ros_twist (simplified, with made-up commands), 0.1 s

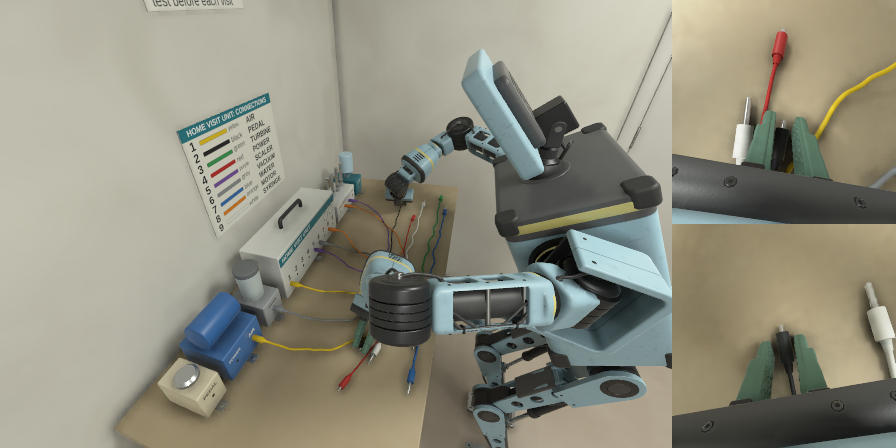R 509 -435 16, 2 -64 -76, -100 -4 0, 22. L 460 306 19, 20 63 -75, 95 -30 0, 18. Base. Camera 284 758 729, 35 -75 -56, -93 -37 -9

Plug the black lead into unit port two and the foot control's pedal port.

right_twist: {linear: {x: -0.001, y: 0.000, z: 0.000}, angular: {x: -0.02, y: -0.03, z: 0.08}}
right_gripper: {position: 0.022}
left_twist: {linear: {x: 0.000, y: 0.000, z: 0.000}, angular: {x: 0.00, y: 0.00, z: 0.00}}
left_gripper: {position: 0.021}
cmd_vel: {linear: {x: 0.000, y: 0.000}, angular: {z: 0.00}}
